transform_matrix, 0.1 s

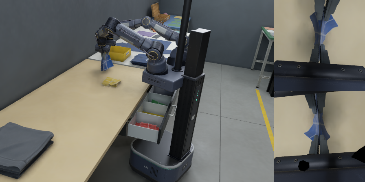R 622 78 948, -8 22 -97, 94 35 0, 4. L 595 154 932, 10 -28 -96, -94 -35 0, 4. Base. Camera -880 1708 1633, 52 -74 -42, -79 -61 8
right matrix: -0.343 0.936 -0.077 0.622 0.911 0.352 0.217 0.078 0.230 0.005 -0.973 0.948; gripper: 0.004
left matrix: 0.333 -0.937 0.101 0.595 -0.896 -0.349 -0.277 0.154 0.294 0.001 -0.956 0.932; gripper: 0.004
base: 0.000 0.000 0.000

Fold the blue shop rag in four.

right matrix: -0.343 0.936 -0.076 0.622 0.911 0.352 0.217 0.078 0.230 0.005 -0.973 0.948; gripper: 0.000
left matrix: 0.333 -0.937 0.101 0.595 -0.896 -0.348 -0.276 0.154 0.294 0.001 -0.956 0.932; gripper: 0.000
